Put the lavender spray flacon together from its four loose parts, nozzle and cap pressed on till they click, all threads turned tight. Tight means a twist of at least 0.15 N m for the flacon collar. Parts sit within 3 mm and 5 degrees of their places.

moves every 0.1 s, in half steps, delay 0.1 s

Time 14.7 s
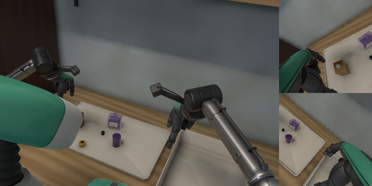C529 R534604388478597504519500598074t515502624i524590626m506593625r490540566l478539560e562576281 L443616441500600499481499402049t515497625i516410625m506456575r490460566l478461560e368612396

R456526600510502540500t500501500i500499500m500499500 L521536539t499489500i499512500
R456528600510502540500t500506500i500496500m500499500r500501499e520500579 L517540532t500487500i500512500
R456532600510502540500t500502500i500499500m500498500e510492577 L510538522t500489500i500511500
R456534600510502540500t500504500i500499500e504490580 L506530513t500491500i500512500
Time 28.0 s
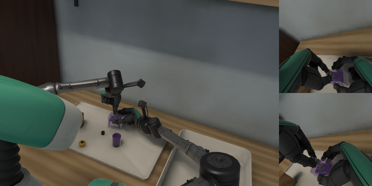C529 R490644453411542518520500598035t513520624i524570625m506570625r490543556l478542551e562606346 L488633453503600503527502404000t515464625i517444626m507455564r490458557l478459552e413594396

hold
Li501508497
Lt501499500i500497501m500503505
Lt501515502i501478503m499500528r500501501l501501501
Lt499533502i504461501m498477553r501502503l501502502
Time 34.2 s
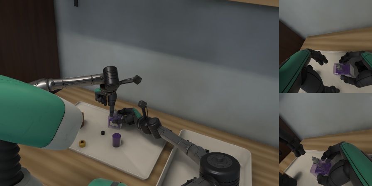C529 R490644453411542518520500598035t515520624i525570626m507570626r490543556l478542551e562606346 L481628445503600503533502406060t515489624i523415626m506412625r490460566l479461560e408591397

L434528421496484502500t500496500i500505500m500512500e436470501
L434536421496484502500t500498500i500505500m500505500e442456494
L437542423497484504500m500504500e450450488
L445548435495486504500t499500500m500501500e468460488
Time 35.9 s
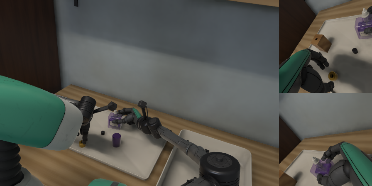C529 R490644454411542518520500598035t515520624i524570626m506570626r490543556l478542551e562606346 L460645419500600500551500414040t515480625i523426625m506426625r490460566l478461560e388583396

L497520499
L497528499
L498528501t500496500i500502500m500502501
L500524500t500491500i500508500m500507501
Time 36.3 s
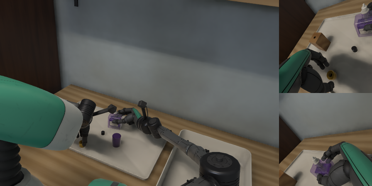C529 R490644454411542518520500598035t515520624i524570626m506570626r490543556l478542551e562606346 L459649419500600500551500414040t515480625i523426625m506426625r490460566l478461560e388586397

L500518500t500487499i500512500m500511500
L500510500t500495500i500509500m500509500
L500506500t500493498i500503499m500504498r500500499l500500499
Lt501485495i499505497m499505497r500500497l501500497
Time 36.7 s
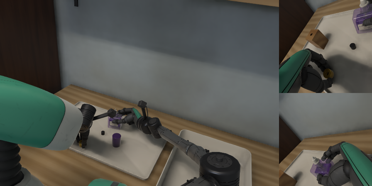C529 R490644454411542518520500598035t515520624i524570626m506570626r490543556l478542551e562606346 L459652419500600500551500414021t515471625i524435626m506435625r490460566l478461560e388587398

Lt503475491i498509496m499509495
Lt502484495i499507498m500506498r500500497
Lt502486496r500500497l501500497
Li499508498
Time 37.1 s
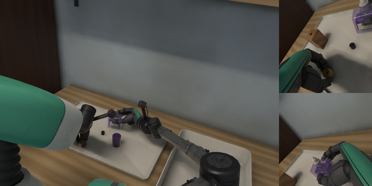C529 R490644453411542518520500598035t515520624i524570626m506570626r490543556l478542551e562606346 L459652419500600500551500414018t515468623i524434625m506435624r490460563l479461557e389587398

Rt501522494i499489497m500490496 L501488502r500500497
Rt502526493i499487497m500488496 L502464504500502500500r500500497l500500498
Rt502527493i499486497m500487496 L507442510500506500500e498468490
L515432517500508500500r500499497l500500498
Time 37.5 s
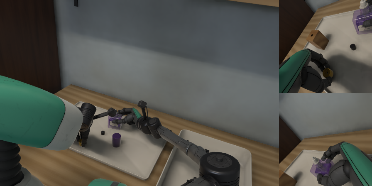C529 R490644454411542518520500598034t515520624i524570625m507570625r490543556l478542551e562606346 L460648419500600500550500413018t515468623i524435625m506435624r490460560l479461554e388584397

L524434528500508500500
L536438538500508500500
L547444553500510500500r500499498l500499499
L557450564500512500500
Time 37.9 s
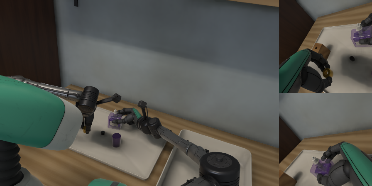C529 R490644454411542518520500598034t515520624i524570626m507570626r490543556l478542551e562606346 L464636424500600500545500411018t515468623i524435625m506435624r490459558l479461553e391581396

L563458574500512500500t501484495i499509498m499508498e563494493
L569466580502512499500t502482494i499510497m499509497r499499499l500499499e573498490
L571474580502512499500t502479493i498512497m499510496
L565488573502510499500r499499499l500499499
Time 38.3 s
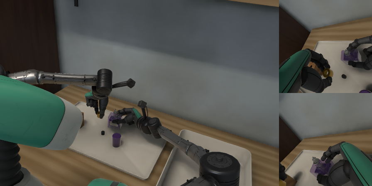C529 R490644454411542518520500598034t515520624i524570626m507570626r490543556l478542551e562606346 L478627441499600499537500407017t515468623i524435625m506436625r490458556l478459551e407580394

L553498561502508499500t502478492i498513496m500511495r500499500l500499500e567532488
L536506545504506498500m500511496e548536495
L522508527e528530498
hold
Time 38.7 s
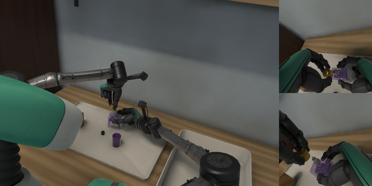C529 R490644454411542518520500598034t515520624i524569626m507570626r490543556l478542551e562606346 L488626451499600499532499405017t515468624i524435625m506436624r490457556l478458551e418585392

Lt502481494i498511497m500509497
Lt501485495i498509497m500507497
hold
L500502500
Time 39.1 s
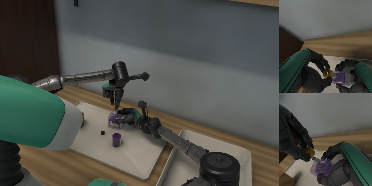C529 R490644454411542518520500598034t515520624i524569626m507570626r490543556l478542551e562606346 L489626452500600500532500405017t515468624i524435625m506436625r490457556l478458551e419587392

L500508500
L500514500
L500520500
L500520500
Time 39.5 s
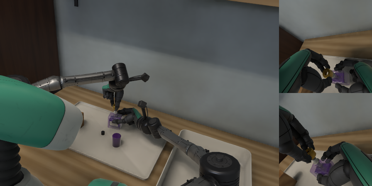C529 R490644454411542518520500598034t516520624i524569626m507570626r490543556l478542551e562606346 L489628452500600500532500405018t515468624i523435625m506436625r490457556l478458551e419587392

L500520500
L498520501
L500518500e498520505
L500514500e498522505
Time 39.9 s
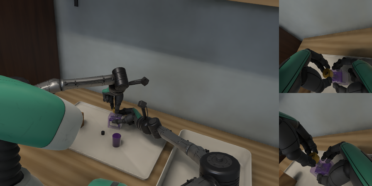C529 R490644454411542518520500598034t515520624i524569626m507570626r490543556l478542551e562606346 L489633452500600500532501405018t515468624i523435625m506436625r490457556l478458551e418590393

L500508500
hold
hold
L500502500500518500500
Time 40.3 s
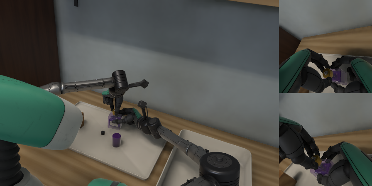C529 R490644454411542518520500598034t516520624i524569626m507570626r490543556l478542551e562606346 L489634452500600500532500405018t515468624i523435625m506436625r490457556l478458551e418592394

L500502500500538500500
L498504501499570498500
L498504501499594498500e410508525
L498504501499612498500t502483495i499509498
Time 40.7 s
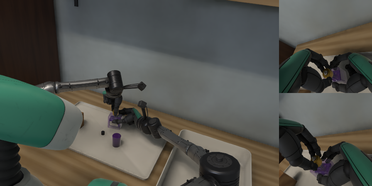C529 R490644454411542518520500598034t516521624i524570626m507570626r490543556l478542551e562606346 L489635452500600500499500400018t515469624i523436625m505436624r490457556l478458551e405593398

L498504501499618498500t502480493i499510497m501508497
L498504501499616498500t502478492i499511497m500509497
L498504501499612498500t502477491i498512496
L501504502499610498500m500510496
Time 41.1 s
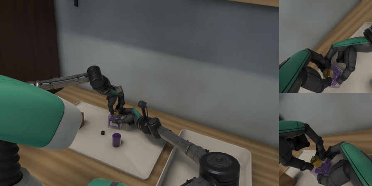C529 R490644454411542518520500598034t516520624i524570626m507570626r490543556l478542551e562606346 L488635452499600500428500431017t515468624i524436625m506436625r490457556l478458551e395600400

L501504502499606498500t502479493i498511497m500509497
L500504500499590498500t501491498i500505499m500504499
L502504499497566499500t499500500i501500500m499500500
L502504499497526499500t500501500i500499500m500499500
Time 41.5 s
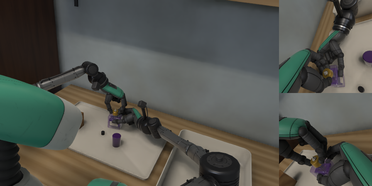C529 R490644454411542518520500598034t516520624i524570626m507570626r490543556l478542551e562606346 L488635453500600501401500485018t515468624i523435625m506436625r490457556l478458551e401604399

L501504497498488501500t500501500i500498500m500498500e486496502
L499504498501446502500t500501500i500497500m500497500
L499500498501416502500t500503500i500496500m500496500
L501498497500400500500
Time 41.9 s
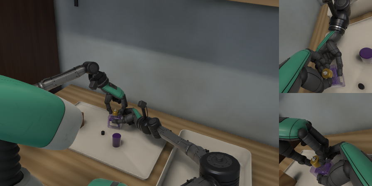C529 R490644454411542518520500598034t516520624i524570626m507570626r490543556l478542551e562606346 L488635453499600500402499482022t514471624i524433625m506434625r490457556l478458551e401604400

L502496499499396498500t500503500i500499500r500501502l500501501e479460499
L502498499499392498500t501503500r500503503l501502503
L502500499500386500500m501499500r500502506l501503504
L504498498501384502500t501495500i500503500m501503500r500501508l501502507e568466486
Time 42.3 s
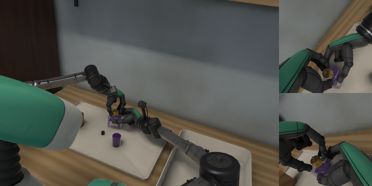C529 R490644454411542518520500598034t516520624i524570626m507570626r490543556l478542551e562606346 L488635453500600500437500422028t514474624i524431625m506431625r490458558l478459552e395597400

L504498498501384502500t500495500i500504500m501504500r500500507
L502498499501396502500
L502500499501420502500t500501500i500504500m500504500e583494474
L499500498499454503500i500504500m500504500
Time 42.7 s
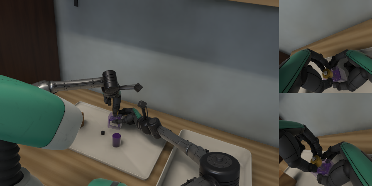C529 R490644454411542518520500598034t516521624i524570626m507570626r490543556l478542551e562606346 L489635453501600500509500400022t515471624i524434625m507434625r490460566l479461559e410593396

L499500498498498501500i500504500m500499500
L499500498498538501500t501492498i499502499m499503499r500500499
L499500498500576500500t502482495i498506498m499507497r500500497l500499498e424502522
L499500498499600498500t502477493i498510497m499510496l501500497
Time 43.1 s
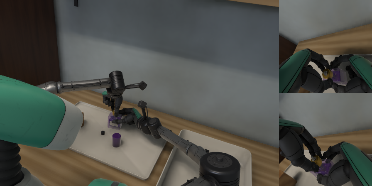C529 R490644454411542518520500598034t516520624i524569626m507570626r490543556l478542551e562606346 L489635453500600500517500402021t515472624i524436625m506435625r490460566l479461559e413592396

L498500501499614498500t502477492i498512496m500511495r500500497l501499497
L498500501499618498500t501478492r500500497l501499497e429532513
L498500501499614498500t501478492i498513496m500512496
L498500501499608498500m500511496r500500497l500500498
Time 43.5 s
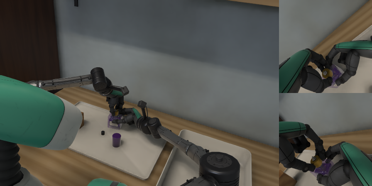C529 R490644454411542518520500598034t516520624i524569626m507570626r490543556l478542551e562606346 L489635452499600500438500421017t516469624i523436625m506436624r490459562l479460555e395598400

L499500503499606498500r500500497l500500498
L501500502499604498500t500482494i499510497m500509497r500500498
L500500500498586496500t500493498i500504499m500503499r500500501l500499500
L500500500498560496500t500501500i500499500m500499500l500500501
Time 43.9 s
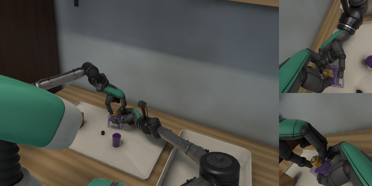C529 R490644454411542518520500598034t516520624i524569626m507570626r490543556l478542551e562606346 L489635453499600500402499482017t516469624i524437625m506437625r490460559l479460553e402604399

L500500500499518498500i499498500m500499500
L500500500501478502500t500501500i499498500m500498500e476494505
L500500500501438502500t500501500i500497500m500497500
L500500500501412502500t500503500i500496500m500496500
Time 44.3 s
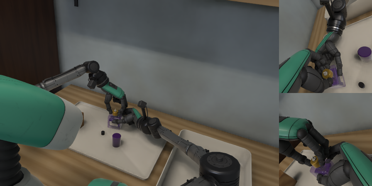C529 R490644454411542518520500598034t516520624i524570626m507570626r490543556l478542551e562606346 L489635453500600500401500487022t516472624i523434625m506435625r490460561l479460554e400603400

L501498497500398500500t500503500
L501498497500394500500r500500501l501500501e482456495
L502498499500392500500t500502500m500499500r500500502l501501502
L502498499500386500500l500501504
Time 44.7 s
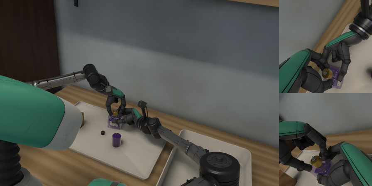C529 R490644454411542518520500598034t516520624i524570626m507570626r490543556l478542551e562606346 L488635453500600500433499426028t516474624i523431625m506431625r490460561l479460555e396596399

L502500499501382502500m500499500r500500502
L503500501501384502500r500500502l500500503e595472477
L502498499501400502500t499496500i501505500m500505500r500500503e595490475
L501498497501426502500m500505500
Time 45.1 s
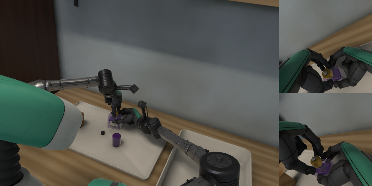C529 R490644454411542518520500598034t516520624i524570626m507570626r490543556l478542551e562606346 L489636453501600500505500400030t516475624i523431625m506430625r490460564l479461559e411591396

L501500497501456502500i500505500m500505500l500500501e553516486
L500500500501480502500t500496500i500505500m500505500
L499500498t500499500i499500500m500500499
Lt501492498i499504499m500504498r500500499l500500499
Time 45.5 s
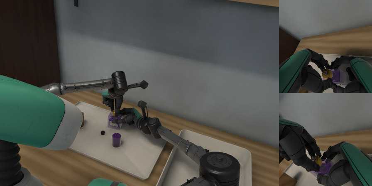C529 R490644454411542518520500598034t516520624i524569626m507570626r490543556l478542551e562606346 L489635453500600501532501405021t515472624i524436626m506435626r490460566l479461560e418593394

L499500498498500501500t502482494i498508497m500508496r500500497l501500497
Lt503476491i498513495m499513495
Lr500500497
L500500500500502500500t501481494i499512496m500511496r500500497l501500497
L498498501500518500500t501479493i498513496m500511496
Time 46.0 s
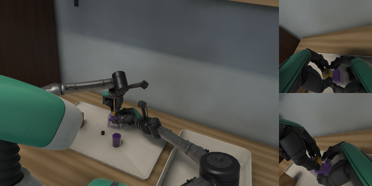C529 R490644454411542518520500598034t516520624i525569626m507570626r490543556l478542551e562606346 L489635453500600500532500405018t516469623i523436625m505436625r490460562l479461557e418593394

L496498502500538500500t501481494i498511497m500510496r500500497
L495500503500568500500t500485495i498508498m500508497r500500497l500500498
L496500502499594498500t500482494i499510497m500509497l500500498
L496500502499612498500t500479493i499511497m500510497r499499498e406518520
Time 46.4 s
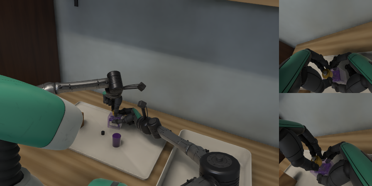C529 R490644454411542518520500598034t516520624i525570626m507570626r490543556l478542551e562606346 L489635453499600500499500400018t516470624i523437625m506437625r491460559l479461554e406595398

L496500502499618498500t500477492i498513496m500511496r499499498l500499498
L498500501499616498500i498512496
L499500503499614498500t500478492m500510495r500499499
L499500503499610498500t500479493r500498499l500499499
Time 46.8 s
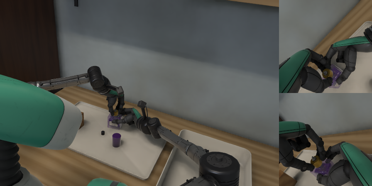C529 R490644453411542518520500598034t516520624i525570626m507570626r490543556l478542551e562606346 L488635453499600500435499424018t516469624i524437625m506437625r490459557l479460552e396599400

L498500501498608496500t500481494i498510497m500509497r500499499
Rt500526493i498487496m498488496 L500500500500590496500t500491498i499505499m500504499
L500500500500566496500t500501500i500499500m500500501r500501501l500501501
L500500500499526498500i500499500m500499500r500501501
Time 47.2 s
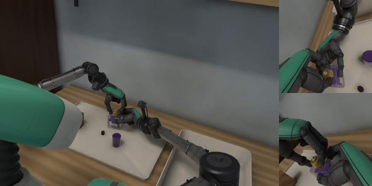C529 R490644454411542518520500598034t516520624i524569626m506570626r490543556l478542551e562605346 L488635453500600500400500490019t516470624i524437626m507436625r490458556l478459551e404605399

L500500500498486501500t500501500i500498500m500498500e484494503
L500500500501446502500t499502500i500498500m500498500
L498500501501416502500t500503500i500496500m500496500
L500498500500400500500t499505500i499496500m500496500r500501502l501501503
